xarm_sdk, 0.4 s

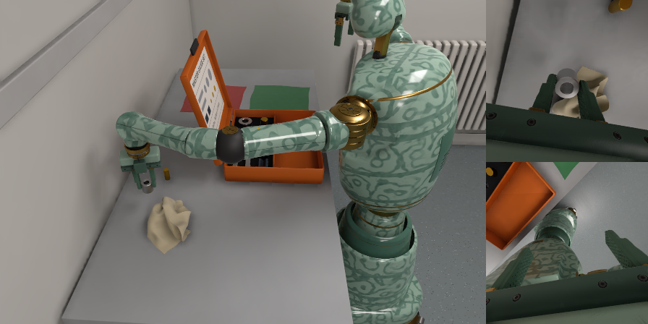R 294 -187 367, 0 0 -100, 0 -100 0, 110. L 593 540 91, 0 0 -100, -72 -69 0, 33. Base. Camera -151 1086 861, 45 -64 -62, -83 -56 -2
right.set_servo_cartesian([294.2, -187.3, 366.5, -180.0, 0.1, 0.0])
right.set_gripper_position(850)
left.set_servo_cartesian([592.6, 539.8, 90.9, -180.0, 0.3, -46.3])
left.set_gripper_position(256)
base.move(0.0, 0.0, 0.0)

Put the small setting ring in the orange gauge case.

right.set_servo_cartesian([293.8, -187.5, 366.6, -180.0, 0.1, 0.0])
left.set_servo_cartesian([545.6, 523.0, 129.7, -180.1, 0.5, -49.6])
left.set_gripper_position(176)
